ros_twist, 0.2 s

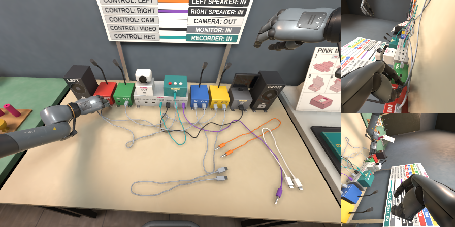R 554 -268 393, 73 -2 -69, 27 93 26, 11, tips 16 27 123, 25 65 125, 6 44 74, -13 41 67. L 654 324 37, 74 -12 -66, -19 90 -39, 0, tips 6 -39 121, 24 -56 125, 6 -45 63, -14 -43 56. Base. Head 0 50. Camera 128 0 600, 64 0 -77, 0 -100 0

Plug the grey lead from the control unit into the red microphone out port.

right_twist: {linear: {x: 0.005, y: 0.004, z: 0.002}, angular: {x: 0.00, y: 0.00, z: 0.00}}
right_gripper: {position: 0.011}
right_thumb: {thumb_x: 0.000, thumb_y: 0.000, thumb_z: 0.000}
right_index: {index_x: 0.000, index_y: 0.000, index_z: 0.000}
right_middle: {middle_x: 0.000, middle_y: 0.000, middle_z: 0.000}
right_ring: {ring_x: 0.000, ring_y: 0.000, ring_z: 0.000}
left_twist: {linear: {x: -0.007, y: 0.004, z: 0.002}, angular: {x: 0.00, y: 0.00, z: 0.00}}
left_gripper: {position: 0.000}
left_thumb: {thumb_x: -0.003, thumb_y: 0.052, thumb_z: 0.027}
left_index: {index_x: 0.003, index_y: -0.047, index_z: 0.028}
left_middle: {middle_x: 0.000, middle_y: 0.000, middle_z: 0.000}
left_ring: {ring_x: 0.000, ring_y: 0.000, ring_z: 0.000}
cmd_vel: {linear: {x: 0.000, y: 0.000}, angular: {z: 0.00}}
head: {pan: 0.00, tilt: 0.00}
